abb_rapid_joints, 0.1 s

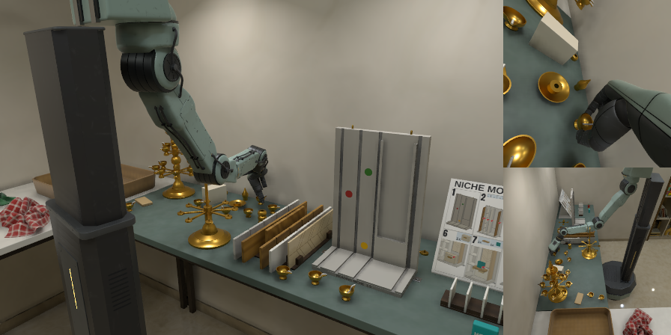R joints -23 32 57 15 -52 -48, 715 317 845, 22 -13 -97, 49 87 0, 19, tips 20 30 148, 20 82 150, 8 53 81, -14 49 73. Torso joints 728. Base. Camera -402 -903 1484, 63 72 -29, 74 -67 -3
MoveAbsJ [-23.1,31.6,57.4,14.8,-51.9,-47.7], vmax, fine, tool0;
g_MoveTo 18.6;
Set_thumb [19.6,29.8,148.2];
Set_index [20.0,81.9,149.9];
Set_middle [8.0,53.0,81.2];
Set_ring [-13.7,48.6,72.5];
Set_torso [727.5];
Set_base [0.0,0.0,0.0];

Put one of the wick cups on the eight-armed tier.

MoveAbsJ [-22.7,30.5,63.3,15.3,-57.0,-48.4], vmax, fine, tool0;
g_MoveTo 3.6;
Set_thumb [20.4,40.0,146.2];
Set_index [21.0,71.9,147.9];
Set_middle [8.0,53.0,77.2];
Set_ring [-13.7,49.6,69.5];
